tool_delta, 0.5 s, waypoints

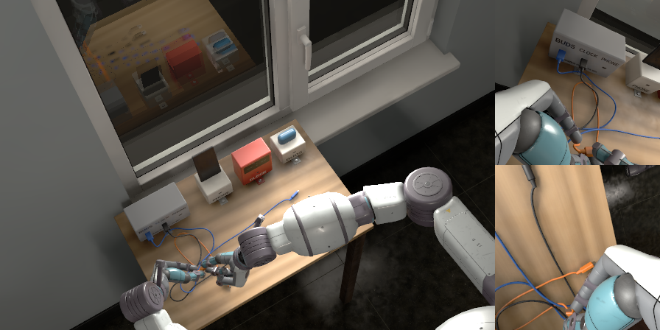R -231 1875 665, -87 45 23, 33 85 -42, 0, tips 22 46 153, 25 70 155, 9 54 84. L -270 1877 654, 77 59 25, 61 -55 -57, 8, tips 21 -38 153, 23 -78 155, 9 -54 93. Base. Camera 1946, -6 88 46, 100 7 0

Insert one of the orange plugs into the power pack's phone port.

R500500500t501505499i500495499m500500501 L499502504500500500493t500494500i501507500m500500500
